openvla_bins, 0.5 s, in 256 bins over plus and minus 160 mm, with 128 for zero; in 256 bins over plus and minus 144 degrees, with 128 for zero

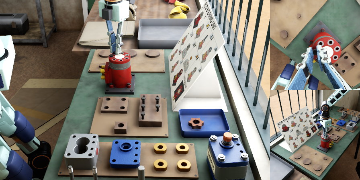R -74 -160 1302, 1 84 54, 83 29 -48, 12. Base. Camera 1527, -2 -85 -53

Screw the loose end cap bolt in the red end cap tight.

130 130 125 129 167 152 14 128 128 128
